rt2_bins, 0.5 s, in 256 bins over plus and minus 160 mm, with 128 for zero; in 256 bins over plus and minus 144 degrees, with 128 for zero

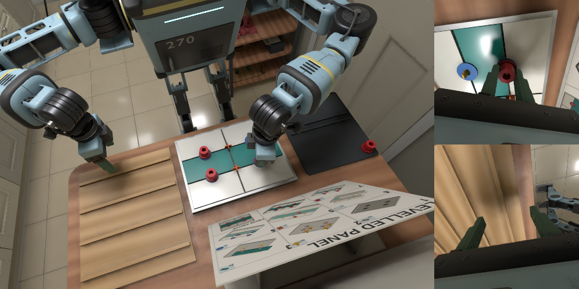R 400 -346 106, 2 1 -100, -100 0 -2, 81. L 526 68 52, 0 -1 -100, 94 -34 0, 28. Base. Camera 811 -108 701, -50 9 -86, 30 95 -7

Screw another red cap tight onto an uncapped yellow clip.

0 128 128 128 128 128 128 66 128 128 128 129 128 77 255 128 128 128
